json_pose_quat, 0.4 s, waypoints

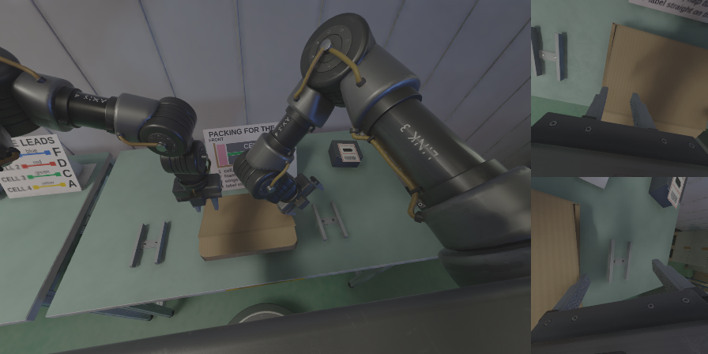R 449 -185 160, 22 -55 -81, 31 -74 59, 110. L 443 119 198, 2 1 -100, 1 -100 -1, 40. Camera 126 -11 704, 62 -8 -78, -13 -99 0
{"right": {"position": [0.449, -0.185, 0.160], "rotation": [0.305, 0.932, 0.187, 0.059], "gripper": 0.110}, "left": {"position": [0.443, 0.119, 0.198], "rotation": [0.003, -1.000, -0.003, -0.008], "gripper": 0.040}}

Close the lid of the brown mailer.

{"right": {"position": [0.449, -0.183, 0.159], "rotation": [0.303, 0.933, 0.187, 0.058]}, "left": {"position": [0.422, 0.102, 0.150], "rotation": [-0.006, -1.000, -0.006, -0.002]}}
